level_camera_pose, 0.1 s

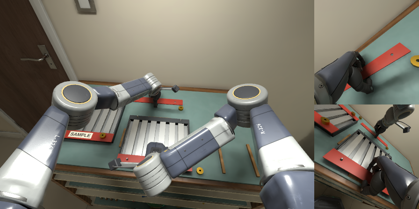R -17 561 237, -2 100 0, 10 0 99, 22, tips 16 21 107, 17 71 108, 6 45 63, -10 43 56, -22 42 51. L 0 584 583, 0 100 0, -10 0 -99, 33, tips 15 -13 109, 15 -80 110, 6 -44 74, -10 -41 66, -21 -39 60. Base. Camera 1455, 0 72 69, 100 0 0
R496640309498600500510500599022t500500500i500500500m500500500r500500500l500500500 L500646396500600500490500401033t500500500i500500500m500500500r500500500l500500500 B500500500

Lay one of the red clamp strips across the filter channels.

R496640309498600500510500599007t500508497i501491497m500499501 L500647395500600500490499401035i500498501l500499500
